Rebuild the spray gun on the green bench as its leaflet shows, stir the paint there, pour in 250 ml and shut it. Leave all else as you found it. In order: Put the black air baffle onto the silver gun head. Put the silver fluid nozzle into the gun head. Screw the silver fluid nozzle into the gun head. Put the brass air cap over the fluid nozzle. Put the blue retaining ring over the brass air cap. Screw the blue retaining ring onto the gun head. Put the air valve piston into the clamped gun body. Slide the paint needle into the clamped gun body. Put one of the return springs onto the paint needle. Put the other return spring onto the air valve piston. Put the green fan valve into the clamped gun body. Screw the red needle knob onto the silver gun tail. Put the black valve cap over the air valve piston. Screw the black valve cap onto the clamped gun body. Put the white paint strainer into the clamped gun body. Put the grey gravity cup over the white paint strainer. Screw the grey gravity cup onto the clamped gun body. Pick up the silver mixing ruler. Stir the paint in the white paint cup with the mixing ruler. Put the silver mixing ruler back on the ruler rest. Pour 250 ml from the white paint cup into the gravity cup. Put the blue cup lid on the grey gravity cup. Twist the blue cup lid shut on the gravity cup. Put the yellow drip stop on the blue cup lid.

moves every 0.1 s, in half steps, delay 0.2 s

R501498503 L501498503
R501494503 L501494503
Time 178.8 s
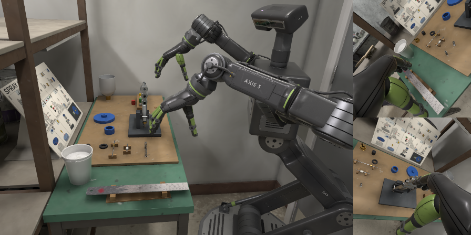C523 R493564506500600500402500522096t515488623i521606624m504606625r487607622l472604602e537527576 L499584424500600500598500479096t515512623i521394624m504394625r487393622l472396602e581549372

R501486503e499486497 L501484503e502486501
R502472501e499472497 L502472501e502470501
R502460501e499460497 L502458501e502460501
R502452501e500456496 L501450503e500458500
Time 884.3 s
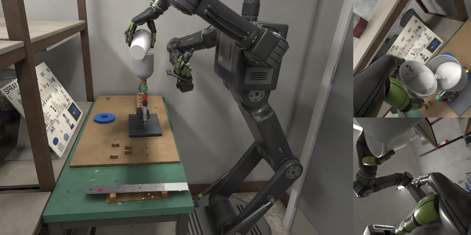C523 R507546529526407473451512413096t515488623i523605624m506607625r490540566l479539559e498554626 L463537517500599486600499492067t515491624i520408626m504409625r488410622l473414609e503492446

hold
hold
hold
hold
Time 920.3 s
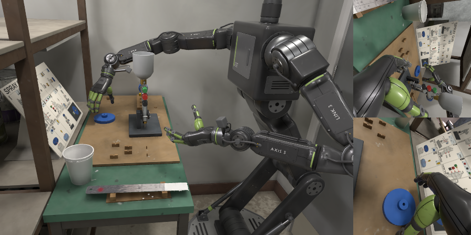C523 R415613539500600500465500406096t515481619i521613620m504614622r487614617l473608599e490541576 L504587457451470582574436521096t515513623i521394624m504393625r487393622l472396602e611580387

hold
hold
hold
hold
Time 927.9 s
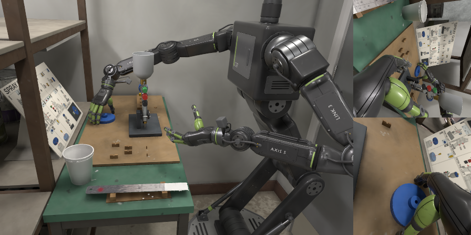C523 R415626538501600501466501406096t515481619i521613620m504614622r487614617l473608599e489551566 L504587457451470582574436521096t515513623i521394624m504393625r487393622l472396602e611580387

hold
hold
hold
hold
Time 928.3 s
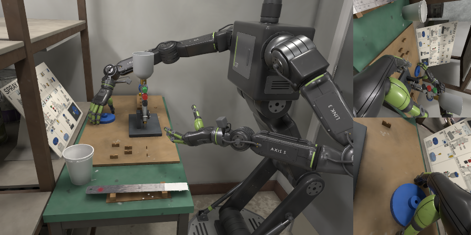C523 R415626538501600501466501406096t515481619i521613620m504614622r487614617l473608599e489551566 L504587457451470582574436521096t515513623i521394624m504393625r487393622l472396602e611580387

hold
hold
hold
hold
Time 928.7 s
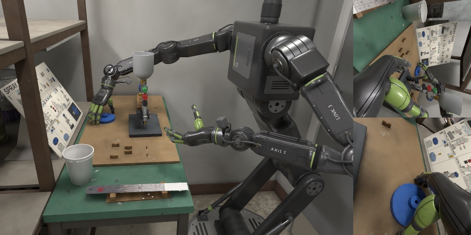C523 R415626538501600501466501406096t515481619i521613620m504614622r487614617l473608599e489551566 L504587457451470582574436521096t515513623i521394624m504393625r487393622l472396602e611580387

hold
hold
hold
hold
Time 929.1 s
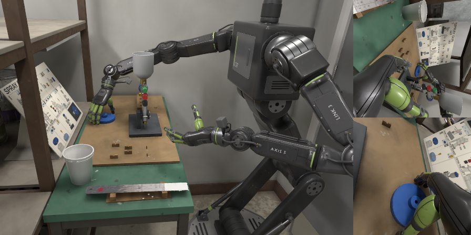C523 R415626538501600501466501406096t515481619i521613620m504614622r487614617l473608599e489551566 L504587457451470582574436521096t515513623i521394624m504393625r487393622l472396602e611580387

hold
hold
hold
hold
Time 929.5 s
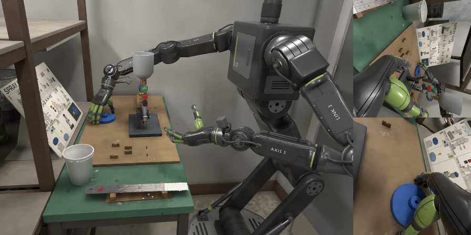C523 R415626538501600501466501406096t515481619i521613620m504614622r487614617l473608599e489551566 L504587457451470582574436521096t515513623i521394624m504393625r487393622l472396602e611580387

hold
hold
hold
hold
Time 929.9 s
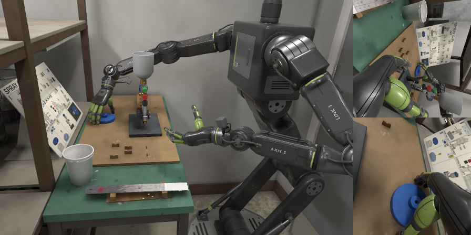C523 R415626538501600501466501406096t515481619i521613620m504614622r487614617l473608599e489551566 L504587457451470582574436521096t515513623i521394624m504393625r487393622l472396602e611580387

Rt500502501i500499501m500496502r500498501l499499501
Rt500506503i500497502m500493503r500495503l500493505
Ri500496503
Rt500505502i500495503m500493502r500495503
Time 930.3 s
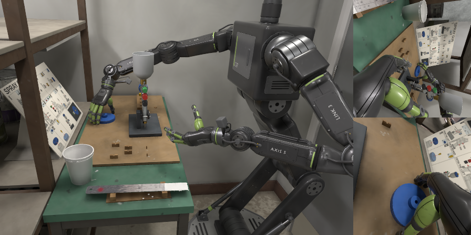C523 R415626538501600501466501406096t515481619i521613620m504613622r487614618l472608600e489551566 L504587457451470582574436521096t515513623i521394624m504393625r487393622l472396602e611580387

Rt500503502i500494503m500494502r500495502l500499501
Rt500502501i500494502m500494501r500495501
Rt500503501i500495502r500495500l500503498
Rt500504501m500495501r500495500
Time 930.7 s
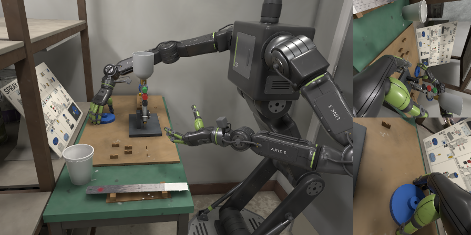C523 R415626538501600501466501406096t515487623i521606624m504609624r487606622l472602604e489551566 L504587457451470582574436521096t515513623i521394624m504393625r487393622l472396602e611580387

Ri500493501r500495500
Rt500503501i500495500m500501500r500495500l499503498
Rt500505501i500501500r500499500l499499501
Rt500514503i500500501m500498501r500501500l499498501
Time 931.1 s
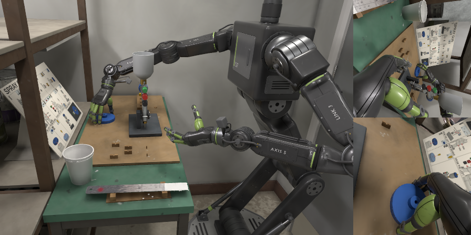C523 R415626538501600500466501406096t515490624i521600626m504607625r488600622l473602604e489551567 L504587457451470582574436521096t515513623i521394624m504393625r487393622l472396602e611580387

Rt500520503i500493502m500494501
Rt500521502i499487503m500492501l500501500
Rt500519502i499486503m500492501r500496501l500505497
Ri499485503r500495501l500504498
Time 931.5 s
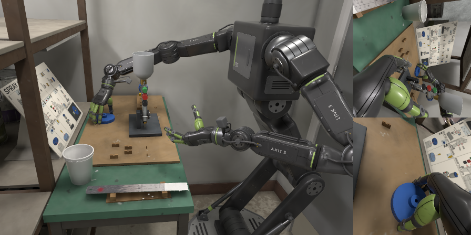C523 R415626538501600501466501406094t515496625i521603625m504607624r488600621l472600605e489551567 L504587457451470582574436521096t515513623i521394624m504393625r487393622l472396602e611580387

R504500502i499484503m500495501l500498501
R504486502m500496501l500498501
R504468502502500501500i499486503l500499500
R503458499505488509500
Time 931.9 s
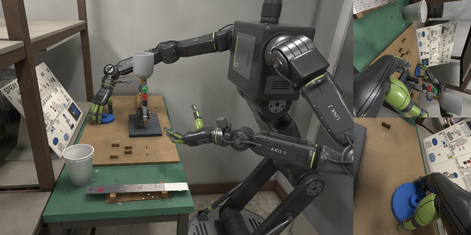C523 R415626538501600501466501406092t515496625i521602625m504604625r487599622l472601604e489551567 L504587457451470582574436521096t515513623i521394624m504393625r487393622l472396602e611580387

R503462499506474519500t501519502m500498500l500505497
R505464498509462527500l500506497
R505460498511454532500
R506458501512450535500
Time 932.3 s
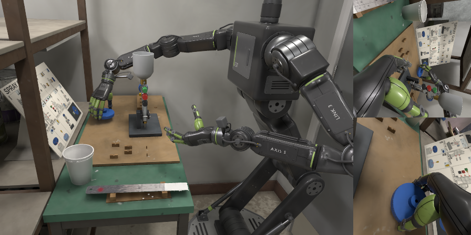C523 R415620538494600504475502403092t515496625i521602625m504603625r487599622l472602603e490545574 L504587457451470582574436521096t515513623i521394624m504393625r487393622l472396602e611580387

R506456501512450535500t500519502l500498501e511464532
R508456502514450534500e512466530
R507456504514452534500e515476532
R508458506513450533500r501497500l500501499e516480530
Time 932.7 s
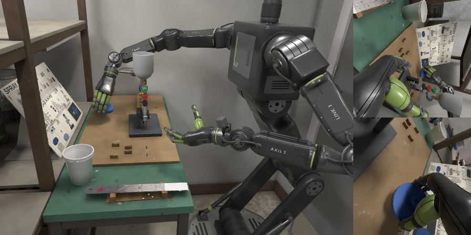C523 R415611539468595506509509401092t516496625i521602625m504604625r487599622l472606601e492538582 L504587457451470582574436521096t515513623i521394624m504393625r487393622l472396602e611580387

R506456505512450535500
R506458505513450533500
R505456507514450534500
R507456508514450534500
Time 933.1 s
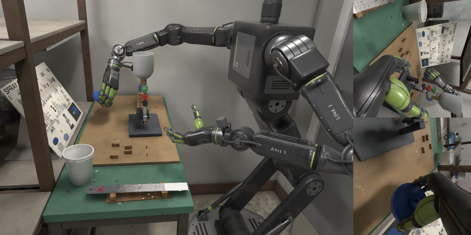C523 R415601539441581496543527414092t515496625i521602625m504603625r487599622l472605601e495533589 L504587457451470582574436521096t515513623i521394624m504393625r487393622l472396602e611580387

R507454508514452536500
R507456508514452534500
R506454510514450534500
R506454510514450534500
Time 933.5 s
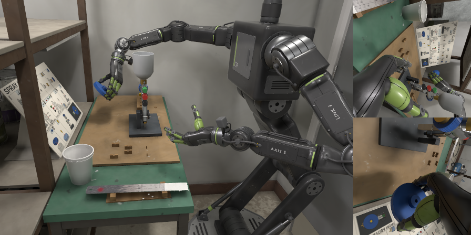C523 R416591540426565480561549438092t515496625i521602625m504603625r487599622l472605601e499530595 L504587457451470582574436521096t515513623i521394624m504393625r487393622l472396602e611580387

R506454510514450534500
R508454511514450534500
R508452511514450534500
R509452509514450534500
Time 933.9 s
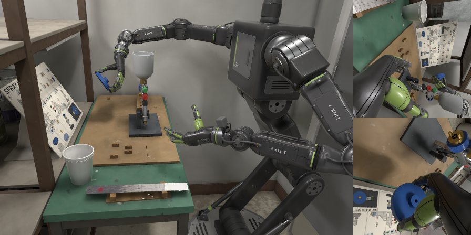C523 R417581542424549457563571468092t515496625i521602625m504603625r487599622l472605601e503528599 L504587457451470582574436521096t515513623i521394624m504393625r487393622l472396602e611580387

R508452511514452534500
R508452511516452535500
R509452509516450535500
R510452507517450533500e510484507
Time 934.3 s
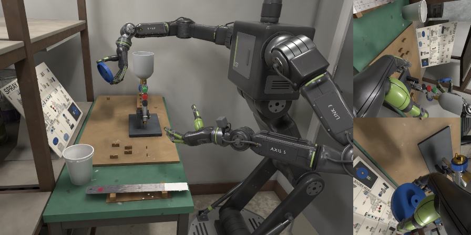C523 R419571543433536435549587498092t515496625i521602625m504603625r487599622l472605601e507527603 L504587457451470582574436521096t515513623i521394624m504393625r487393622l472396602e611580387

R509450509517452533500t499518502i499485503l500501500 Le498500499
R511448510517452533500
R512446508516450535500
R514454507519450534500l500498501
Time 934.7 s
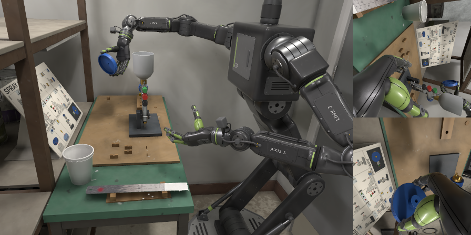C523 R421560545452531418522595523092t515495625i521602625m504603625r487599622l472606601e509524605 L504587457451470582574436521096t515513623i521394624m504393625r487393622l472396602e611581386

R514450507519450534500
R515450505517450533500
R518450504517450533500t501518502l500501499
R519452503519452534500
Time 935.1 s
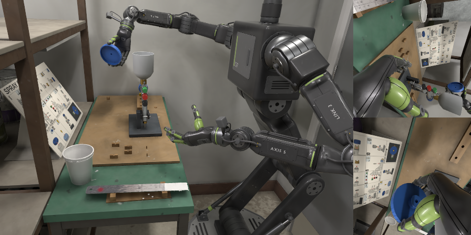C523 R425550546477534409487592538092t515495625i521602625m504603625r487599622l472604602e510522607 L504587457451470582574436521096t515513623i521394624m504393625r487393622l472396602e611580386

R521452502521452535500
R525452499522450533500
R525454499522452533500
R527454495522452533500
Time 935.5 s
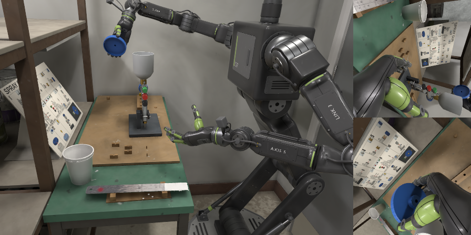C523 R429541547500544410451578539092t515495625i521602625m504603625r487599622l472605601e511520607 L504587457451470582574436521096t515513623i521394624m504393625r487393622l472396602e611580386

R529458495522452533500
R533460492523452531500
R536462491524452532500
R538466486526452533500
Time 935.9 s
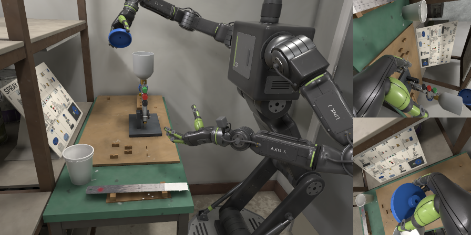C523 R436533547518561422423557527092t515495625i521602625m504603625r487599622l472605601e512517607 L504587457451470582574436521096t515513623i521394624m504393625r487393622l472396602e611580386

R540472482527454531500
R544478479527454531500
R546482474527454531500
R547490468530456530500e509488504
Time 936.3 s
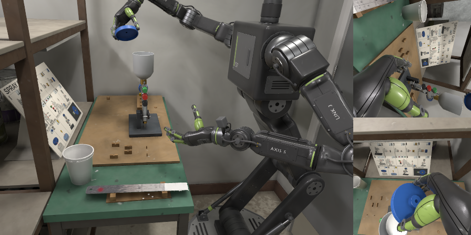C523 R444527545525579444406533505092t515495625i521602625m504603625r487599622l472605601e513515607 L504587457451470582574436521096t515513623i521394624m504393625r487393622l472396602e611580386

R547500463534458530500e506486501
R548512457534460530500
R548526452535464528500
R540532455532470525500
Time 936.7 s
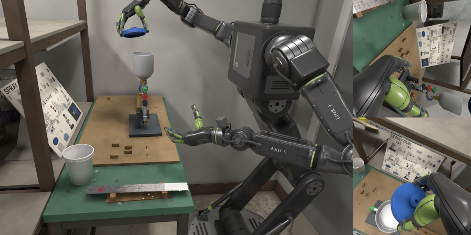C523 R453527539518594472403513479092t515495625i521602625m504603625r487599622l472605601e514513608 L504587457452470582574436521096t515513623i521394624m504393625r487393622l472396602e611580386

R529538463526478520500
R517540475520484514500
R509538487513490509500
R504524496506496505500
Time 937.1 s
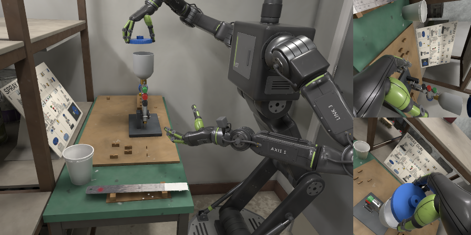C523 R460535531504600496408503461092t515495625i521602625m504603625r487599622l472605601e513512607 L504587457451470582574436521096t515513623i521394624m504393625r487393622l472396602e611580386

hold
R502500501500500500500
Rt502517502i499485503l500501500
R503498499
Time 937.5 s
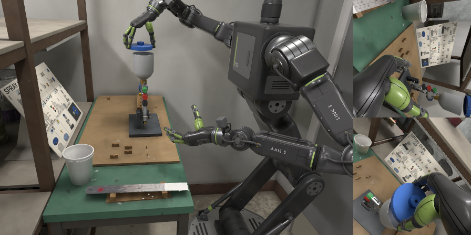C523 R460539530501600501409501459092t515495625i521602625m504603625r487599622l472605601e513513607 L504587457451470582574436521096t515513623i521394624m504393625r487393622l472396602e611580386

hold
Rt500518502m500499500r500499501l500498501
hold
Rr501497500
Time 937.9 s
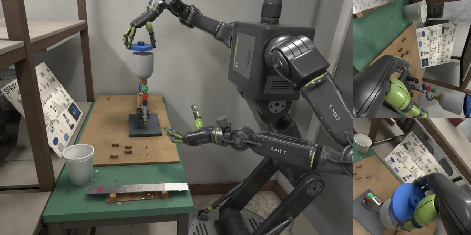C523 R461539530501600501409502459092t516495625i521601626m504603625r487598622l472606601e512513606 L504587457451470582574436521096t515513623i521394624m504393625r487393622l472396602e611580386

Rr501497500l500501499
hold
hold
hold
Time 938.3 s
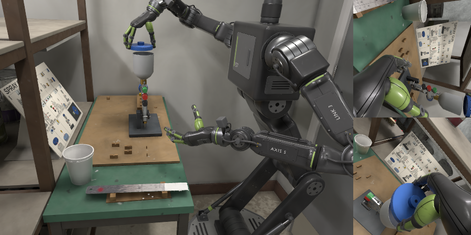C523 R461539530501600501409502459092t516495625i521601626m504603625r487598622l472605601e512513606 L504587457451470582574436521096t515513623i521394624m504393625r487393622l472396602e611580386

hold
hold
hold
hold
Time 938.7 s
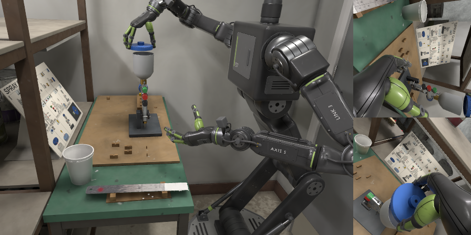C523 R461539530501600501409502459092t516495625i521601626m504603625r487598622l472606601e512513606 L504587457451470582574436521096t515513623i521394624m504393625r487393622l472396602e611580386

hold
hold
hold
hold
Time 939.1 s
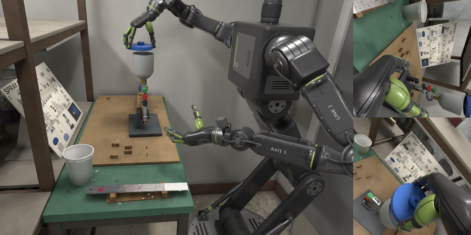C523 R461539530501600501409502459092t516495625i521601626m504603625r487598622l472606601e512513606 L504587457451470582574436521096t515513623i521394624m504393625r487393622l472396602e611580386

Rt499517502m501499501
hold
hold
hold
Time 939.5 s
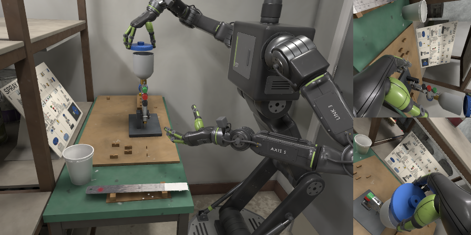C523 R461539530501600501409502459092t515495625i521601626m504603625r487598622l472606601e512513606 L504587457451470582574436521096t515513623i521394624m504393625r487393622l472396602e611580386

hold
hold
hold
hold
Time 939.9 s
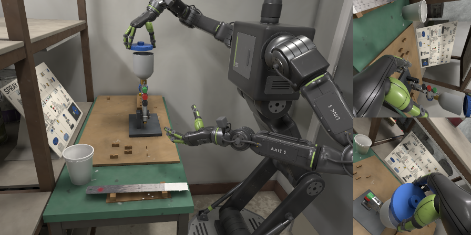C523 R461539530501600501409502459092t515495625i521601626m504603626r488598622l472606601e512513606 L504587457451470582574436521096t515513623i521394624m504393625r487393622l472396602e611580386

hold
hold
hold
hold
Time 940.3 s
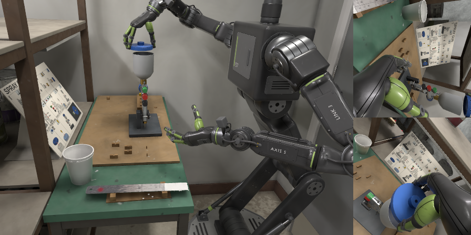C523 R461539530501600501409502459092t515495625i521601626m504603626r488598622l472606601e512513606 L504587457451470582574436521096t515513623i521394624m504393625r487393622l472396602e611580386

hold
hold
hold
hold
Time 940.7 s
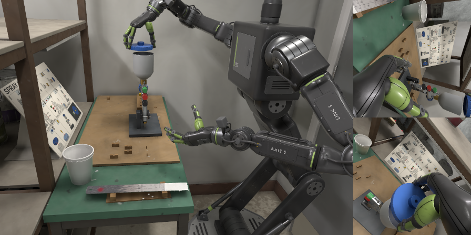C523 R461539530501600501409502459092t515495625i521601626m504603626r488598622l472606601e512513606 L504587457451470582574436521096t515513623i521394624m504393625r487393622l472396602e611580386

Rt501517502i499484503m499499500
R504498502
R506502505
R508504506501500503500
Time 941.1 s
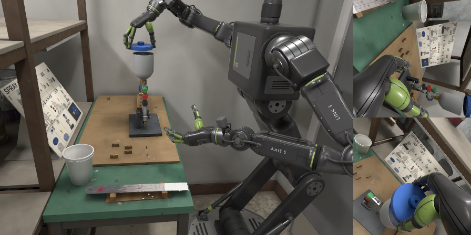C523 R461539530501600501409502459092t515495625i521601626m504603626r488598622l472606601e512513606 L504587457451470582574436521096t515513623i521394624m504393625r487393622l472396602e611580386

R508504506
R508504506499500502500
R507506504
R505506503499500502500
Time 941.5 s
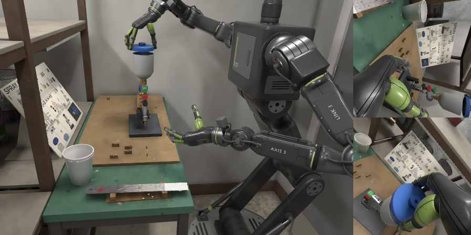C523 R462540532500600501409501459092t515494625i521601626m504603626r488598622l472606601e514514608 L504587457452470582574436521096t515513623i521394624m504393625r487393622l472396602e611580386

R505506503
R504506502
R502506501
R502506501
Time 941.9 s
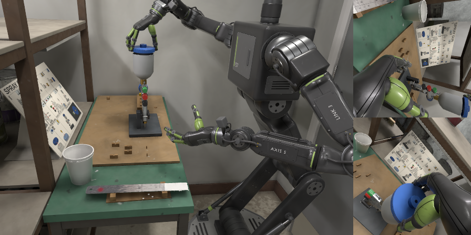C523 R463542532499600501409499459092t515494625i521601626m504603626r488598622l472606601e515515609 L504587457452470582574436521096t515513623i521394624m504393625r487393622l472396602e611580386

R502506501
R502506501
R500506500
R501506498
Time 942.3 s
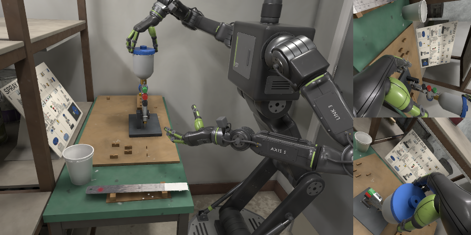C523 R463544532499600501409500458092t515494625i521601626m504603626r488598622l472606601e516516610 L504587457451470582574436521096t515513623i521394624m504393625r487393622l472396602e611580386

R503504499
R502504501
R502504501
R503506499
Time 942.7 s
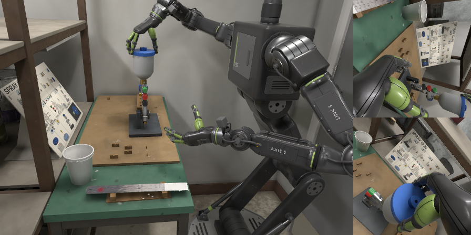C523 R463545532499600501409500459092t515494625i521601626m504603626r488598622l472606601e516516610 L504587457451470582574436521096t515513623i521394624m504393625r487393622l472396602e611580386

R503506499
R502506501
R502504501
R502498501
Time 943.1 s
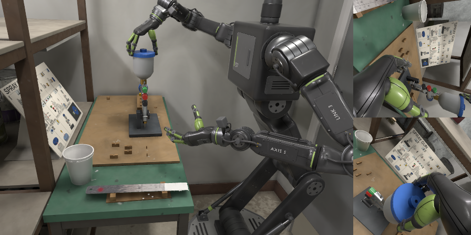C523 R463547532499600501409500459092t515495625i521601626m503603626r488598622l472606601e516517610 L504587457451470582574436521096t515513623i521394624m504393625r487393622l472396602e611580386

hold
hold
hold
hold
